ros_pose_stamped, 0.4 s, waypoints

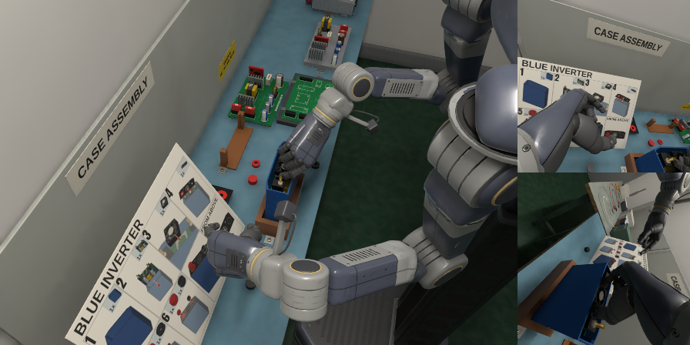R 358 2 177, 54 0 -84, 0 100 1, 23, tips 16 20 124, 15 71 126, 6 45 63, -10 42 56, -22 42 51. L 406 234 252, 20 -74 -65, -96 -27 0, 32, tips 15 -14 124, 15 -79 126, 6 -44 74, -10 -40 66, -22 -39 60. Base. Camera 253 622 950, 16 -59 -79, -96 -29 2
right_pose: {position: {x: 0.3583, y: 0.0025, z: 0.1771}, orientation: {x: 0.003, y: 0.960, z: 0.002, w: 0.281}}
right_gripper: {position: 0.0230}
right_thumb: {thumb_x: 0.0156, thumb_y: 0.0201, thumb_z: 0.1242}
right_index: {index_x: 0.0152, index_y: 0.0712, index_z: 0.1256}
right_middle: {middle_x: 0.0065, middle_y: 0.0451, middle_z: 0.0627}
right_ring: {ring_x: -0.0103, ring_y: 0.0423, ring_z: 0.0560}
right_little: {little_x: -0.0220, little_y: 0.0421, little_z: 0.0512}
left_pose: {position: {x: 0.4059, y: 0.2338, z: 0.2520}, orientation: {x: 0.722, y: -0.549, z: 0.333, w: 0.257}}
left_gripper: {position: 0.0321}
left_thumb: {thumb_x: 0.0151, thumb_y: -0.0141, thumb_z: 0.1244}
left_index: {index_x: 0.0150, index_y: -0.0789, index_z: 0.1257}
left_middle: {middle_x: 0.0064, middle_y: -0.0436, middle_z: 0.0741}
left_ring: {ring_x: -0.0100, ring_y: -0.0400, ring_z: 0.0661}
left_little: {little_x: -0.0215, little_y: -0.0389, little_z: 0.0596}
base: {forward: 0.0000, left: 0.0000, turn_left: 0.000}

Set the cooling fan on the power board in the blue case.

right_pose: {position: {x: 0.3582, y: 0.0026, z: 0.1775}, orientation: {x: 0.003, y: 0.960, z: 0.002, w: 0.281}}
right_gripper: {position: 0.0304}
right_thumb: {thumb_x: 0.0147, thumb_y: 0.0159, thumb_z: 0.1243}
right_index: {index_x: 0.0153, index_y: 0.0765, index_z: 0.1257}
right_middle: {middle_x: 0.0065, middle_y: 0.0443, middle_z: 0.0631}
right_ring: {ring_x: -0.0107, ring_y: 0.0424, ring_z: 0.0560}
right_little: {little_x: -0.0215, little_y: 0.0416, little_z: 0.0520}
left_pose: {position: {x: 0.4057, y: 0.2337, z: 0.2521}, orientation: {x: 0.722, y: -0.549, z: 0.333, w: 0.257}}
left_gripper: {position: 0.0324}
left_thumb: {thumb_x: 0.0153, thumb_y: -0.0139, thumb_z: 0.1244}
left_middle: {middle_x: 0.0062, middle_y: -0.0428, middle_z: 0.0734}
left_ring: {ring_x: -0.0103, ring_y: -0.0403, ring_z: 0.0661}
left_little: {little_x: -0.0215, little_y: -0.0391, little_z: 0.0593}
base: {forward: 0.0001, left: -0.0001, turn_left: 0.000}
